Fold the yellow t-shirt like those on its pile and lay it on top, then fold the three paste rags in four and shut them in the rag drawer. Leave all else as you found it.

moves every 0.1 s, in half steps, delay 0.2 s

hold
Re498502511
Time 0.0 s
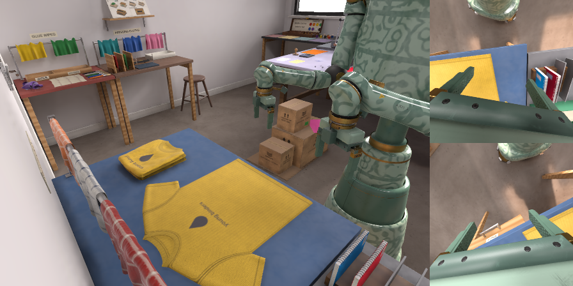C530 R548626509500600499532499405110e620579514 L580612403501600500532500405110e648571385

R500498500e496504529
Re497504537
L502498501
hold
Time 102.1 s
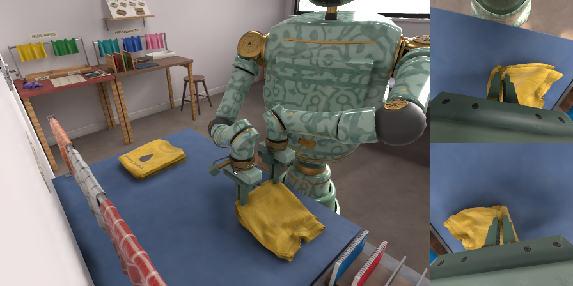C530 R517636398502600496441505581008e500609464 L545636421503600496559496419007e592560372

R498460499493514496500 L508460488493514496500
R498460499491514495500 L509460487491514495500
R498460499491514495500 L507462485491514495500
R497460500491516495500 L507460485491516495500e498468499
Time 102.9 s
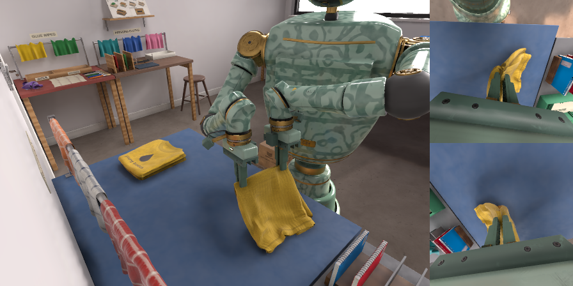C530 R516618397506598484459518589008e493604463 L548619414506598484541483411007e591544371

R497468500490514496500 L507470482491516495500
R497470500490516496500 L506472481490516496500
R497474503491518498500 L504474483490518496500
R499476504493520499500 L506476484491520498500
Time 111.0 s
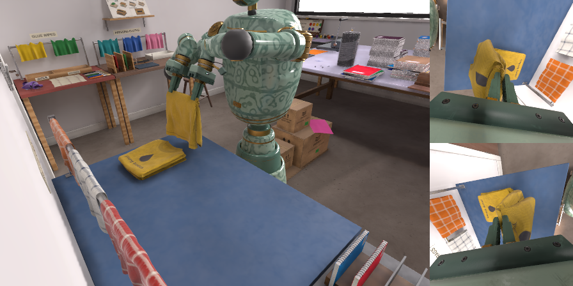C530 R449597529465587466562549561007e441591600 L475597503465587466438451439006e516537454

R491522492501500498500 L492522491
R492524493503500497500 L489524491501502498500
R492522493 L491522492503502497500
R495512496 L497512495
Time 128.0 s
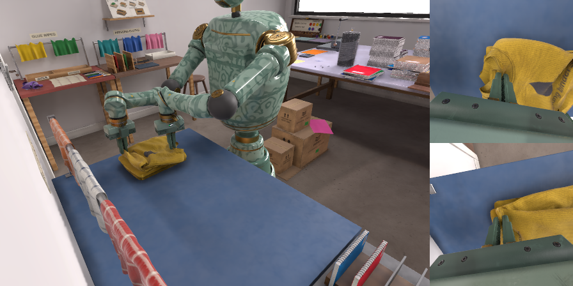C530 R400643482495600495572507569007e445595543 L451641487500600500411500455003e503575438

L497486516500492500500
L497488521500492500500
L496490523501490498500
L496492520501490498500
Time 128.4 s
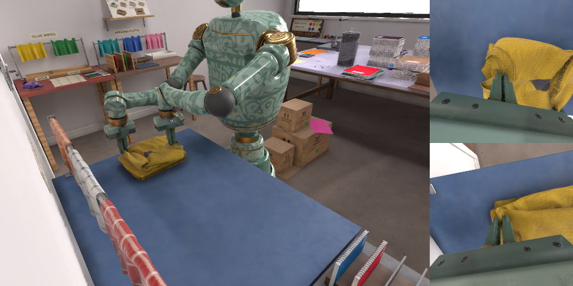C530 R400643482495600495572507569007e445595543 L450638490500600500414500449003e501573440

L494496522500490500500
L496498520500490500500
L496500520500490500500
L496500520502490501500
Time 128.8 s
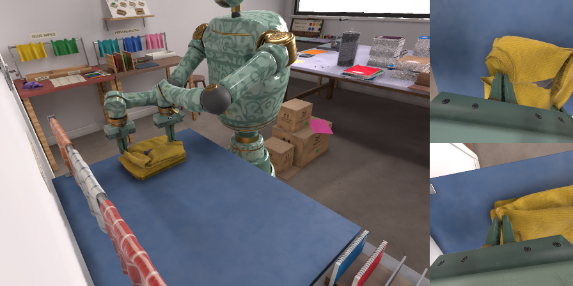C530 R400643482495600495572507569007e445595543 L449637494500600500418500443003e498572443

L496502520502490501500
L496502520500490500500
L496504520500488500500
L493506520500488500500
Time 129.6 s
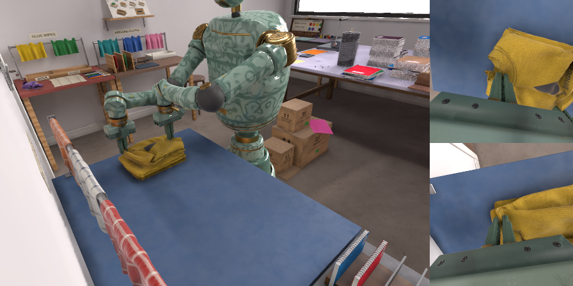C530 R400643482495600495572507569007e445595543 L446639502500600500428500431003e494573449

hold
L502510501
L503518500
L503514500499500502500
hold
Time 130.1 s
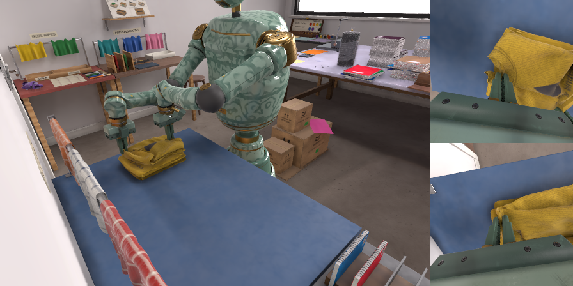C530 R400643482495600495572507569007e445595543 L447641502500600500428500431003e494574449

hold
L500498500
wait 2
R500500500500500500524 L502500501500500500528
hold
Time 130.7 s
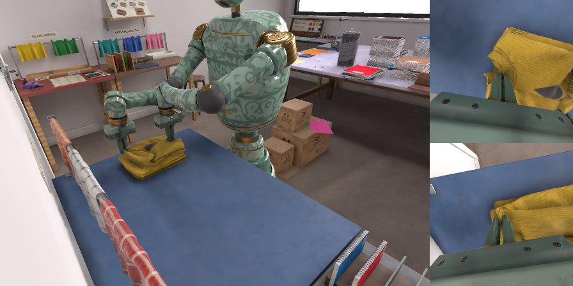C530 R400643482495600495572507569007e445595543 L447641502499600500428499431003e495575449

hold
L500498500
hold
hold
hold
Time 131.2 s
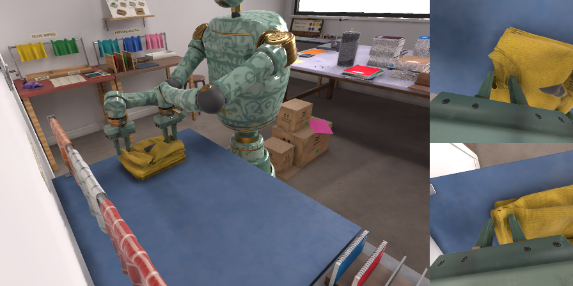C530 R399643482495600495572507569031e445595543 L447641502500600500428499431031e495575449

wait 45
R502476501 L506474500
R502456501500500500503 L510450498501500498503
R502456501500498500503 L508450491501498498503
R503466503 L503460481500496500500
R500470506503498500500 L498468466500494500500
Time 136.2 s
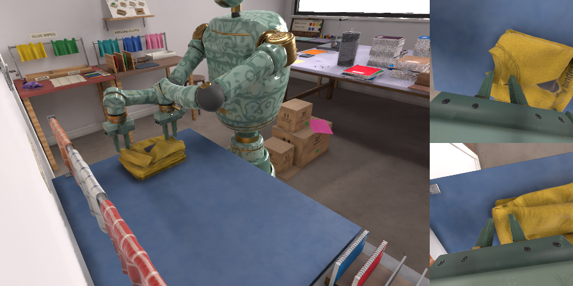C530 R400637483495600495572507569034e443594543 L448635502500600500428500431034e494569446

R499472507 L495472454500494500500
R501478508501498498500 L490476444500492500500
R501482508500496497500 L489482440500492500500
R499486510501496498500 L485488442500494500500
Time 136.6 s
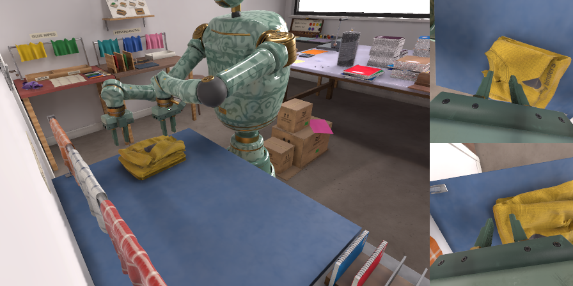C530 R400630484495600496571506570034e441592545 L447628493499600500431500428034e497565440

R501488508501496498500 L483494446500494500500
R502492507503498497500 L481498449500492500500
R502494507503498497500 L477498453500492500500
R502494507503496497500 L471500454500494500500
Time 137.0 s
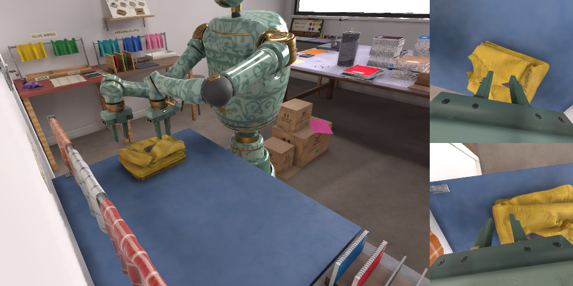C530 R400628486497600497569504572034e439592546 L443626479500600501436500423034e501564436

R503496508503496497500 L467502456500494500500
R505498510503496497500 L464504456500494500500
R505498507503496497500 L466504460499494502500
R503498503 L480502474
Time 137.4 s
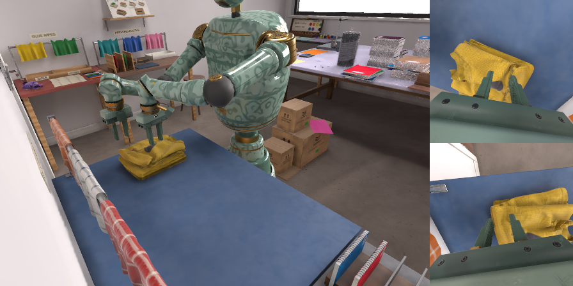C530 R400627487498600499567502574034e437591547 L437626470500600501439501421034e500564437

L494500492
hold
hold
hold
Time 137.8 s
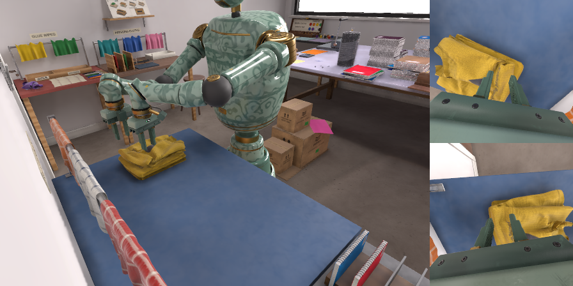C530 R401627488499600500566500575034e437591547 L433627465500600501441500419034e499564437

R530500518500502500500e494520532 L500500500
R558500534500504500500 L499502502500500500497
R565502541 L499502502
R564504537500504497500 L497504500
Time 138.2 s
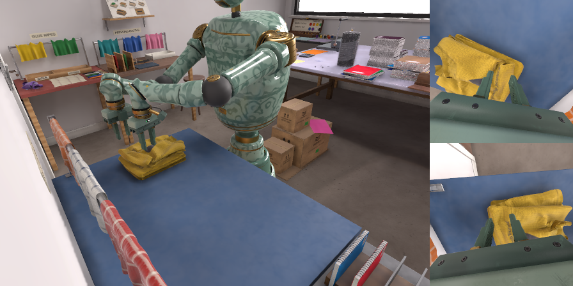C530 R405627490499600500567501574034e436595553 L433627465500600501441500419034e499564438

R560506534500504497500 L497508497
R559508533501504498500 L497510497498498499500
R556508533501504498500 L496512499
R553510530501504498500 L497514500
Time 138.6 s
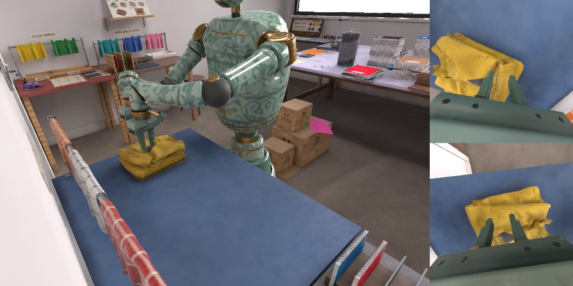C530 R418628498499600499569501572034e437601564 L432629465500600500441500419031e499565439

R552514529500504497500 L496516499
R549522526 L496520499
R546536527500504500500 L496530499
R540544521e536532526 L494536498
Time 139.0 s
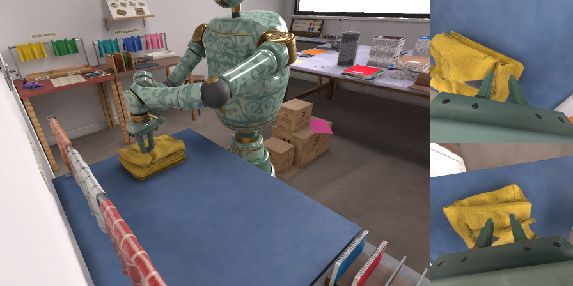C530 R430631505500600499571500570034e439606572 L431632465501600500441500419031e498567441

R524528513 L496522499
R509510505501500498500 L499506502
hold
R500498500
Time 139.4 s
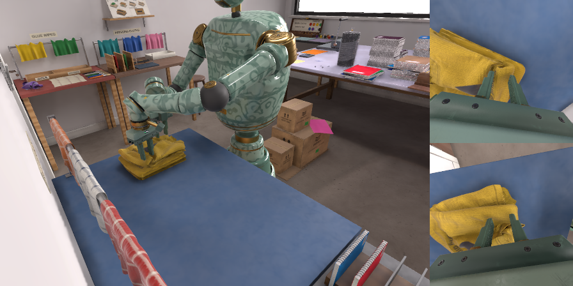C530 R437638509500600499572501569034e444611575 L430638465501600500441500419031e497570443

hold
hold
R500512500 L498508499499502502500
R499524502 L498516496
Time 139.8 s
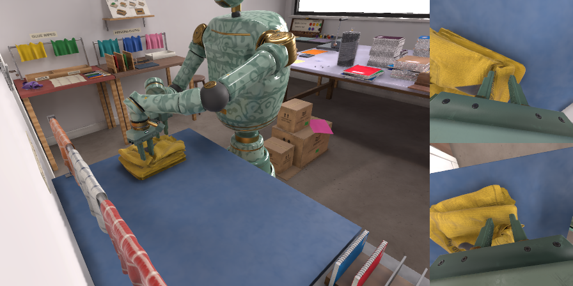C530 R436638509500600500572500569034e444610575 L430638465500600500441500419031e497570443

R500528503 L497518495
R499526502 L495516496
R500516500500502503497 L498510499
hold
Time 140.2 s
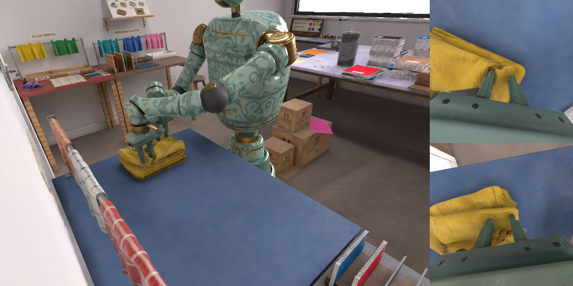C530 R436644509501600500572500569034e449614575 L429642464500600500441500420031e497572444

R502500501500500500500
hold
hold
hold
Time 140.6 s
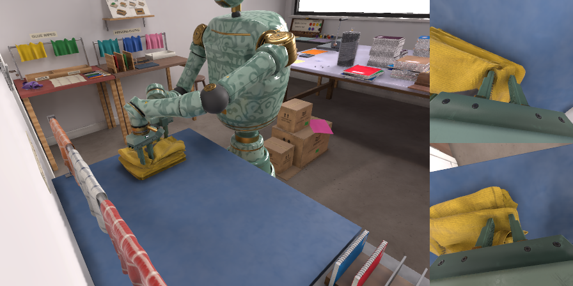C530 R436644509500600500573500569031e450614575 L429643464500600499441499420031e497573444

R502500501500500500503 L500500500
R502502501 L500502500
hold
R500502500500500500497 L502502501
L502504501
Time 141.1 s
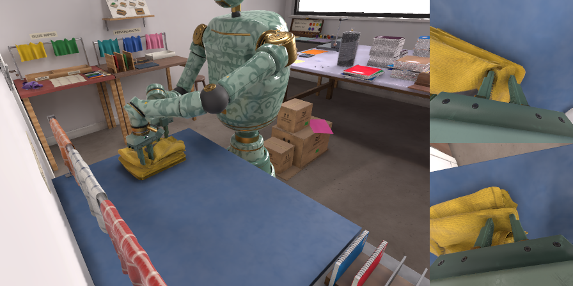C530 R436644509500600500573500569034e450614576 L429643463500600499441499420031e497573444

hold
L500502500
R502502501 L500502500
L500502500
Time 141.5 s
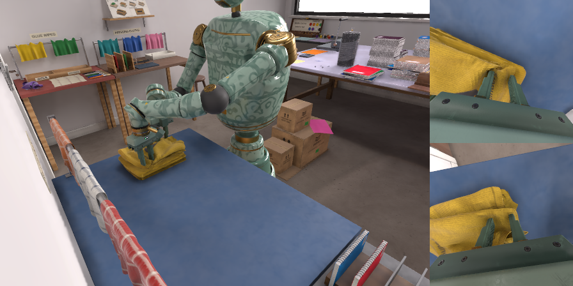C530 R436645509500600500573500569031e450614576 L429644463500600499441499420031e497573445

R500502500
L500502500
hold
hold
L502502501
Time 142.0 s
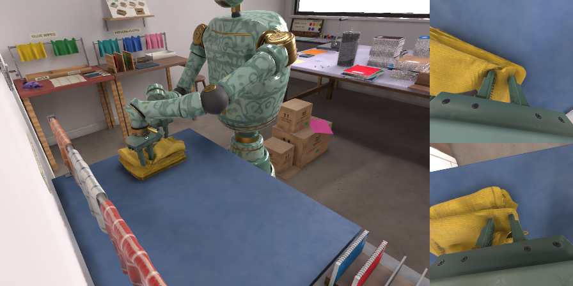C530 R436645509500600500573500569031e450614576 L429644463500600499441500420031e497573445

R502504501
L500502500
R500502500
hold
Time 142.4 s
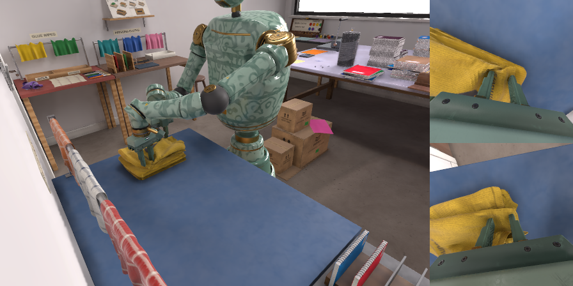C530 R436645509500600500573501569031e451614576 L429645464500600499441499420031e497574445

hold
R500502500500500500496 L500500500500500500495
L502502501
R497502497500500500494 L502502504500500500490
R495502496 L503502505
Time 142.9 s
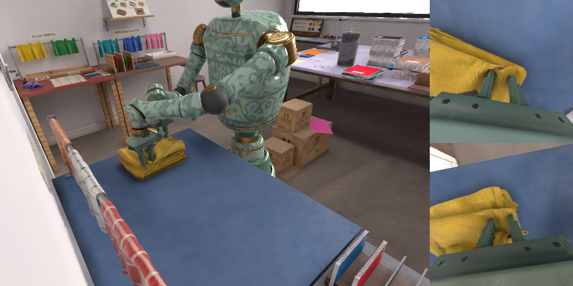C530 R436645509499600500573501569028e450614575 L429645464500600499441499420026e497574445

R495502496501500498494 L505502504500500500497
R495502496 L505502504
R497504495500500500495 L503504505500500500495
R495502496 L503504505
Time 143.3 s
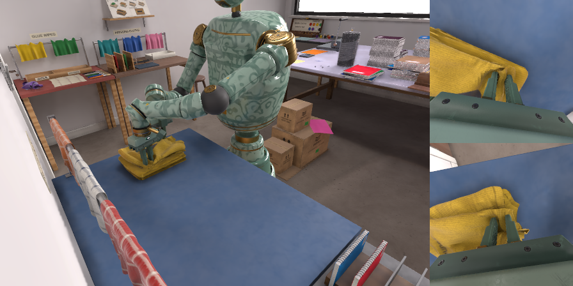C530 R435645508500600500573500569018e450614574 L430645464500600499441499420017e498574445

R495502496500500500493 L503502505500500500493
R494504495500498500493 L505502507501500498493
R492502493 L506504508
R494502495499500502500
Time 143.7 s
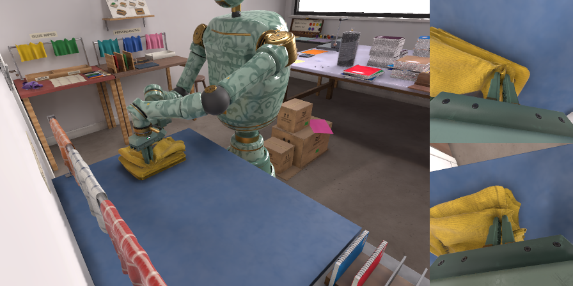C530 R435645507500600500572500569005e450614573 L430645466500600499441499420007e498574444

L503504503500500500500
hold
R498502499
hold
